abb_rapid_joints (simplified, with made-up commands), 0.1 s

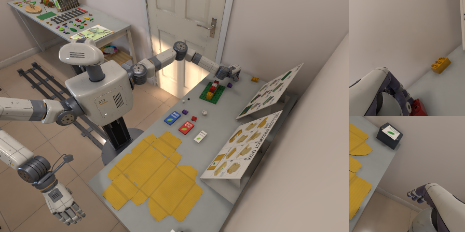R joints 1 136 -12 124 102 -25 38, 462 -377 130, 0 0 -100, 100 0 0, 96, tips 15 -12 123, 21 106 124, 4 106 125, -13 107 122, -28 104 102. L joints 77 96 -95 75 23 -62 98, 350 886 30, 1 50 -86, -2 -86 -50, 0, tips 21 -44 80, 17 -47 124, 6 -44 75, -10 -40 67, -22 -38 60. Torso joints 498. Base. Camera 882 -186 930, -48 40 -78, 66 75 -2
T_ROB_R: MoveAbsJ [0.5,136.2,-12.2,124.2,102.1,-25.4,37.7], v10, fine, tool0;
T_ROB_R: g_MoveTo 96.0;
T_ROB_R: Set_thumb [15.0,-12.0,123.1];
T_ROB_R: Set_index [21.1,105.6,124.2];
T_ROB_R: Set_middle [4.0,106.3,125.3];
T_ROB_R: Set_ring [-12.5,106.7,121.6];
T_ROB_R: Set_little [-28.1,104.4,102.2];
T_ROB_L: MoveAbsJ [76.7,96.0,-95.2,75.0,23.5,-62.3,98.5], v10, fine, tool0;
T_ROB_L: g_MoveTo 0.0;
T_ROB_L: Set_thumb [20.8,-43.8,80.4];
T_ROB_L: Set_index [17.4,-46.7,124.2];
T_ROB_L: Set_middle [5.8,-43.6,74.8];
T_ROB_L: Set_ring [-9.8,-40.3,66.6];
T_ROB_L: Set_little [-22.3,-38.5,59.6];
Set_torso [497.5];
Set_base [0.0,0.0,0.0];

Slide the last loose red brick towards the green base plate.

T_ROB_R: MoveAbsJ [0.3,136.1,-12.1,124.3,101.6,-25.2,38.2], v20, fine, tool0;
T_ROB_L: MoveAbsJ [81.8,97.4,-99.7,78.7,22.6,-64.7,98.9], v300, fine, tool0;
T_ROB_L: Set_thumb [21.5,-44.6,81.3];
T_ROB_L: Set_index [17.3,-47.2,124.7];
T_ROB_L: Set_middle [5.9,-43.7,74.7];
T_ROB_L: Set_ring [-9.9,-40.3,66.5];
T_ROB_L: Set_little [-22.1,-39.0,60.1];
Set_torso [499.4];
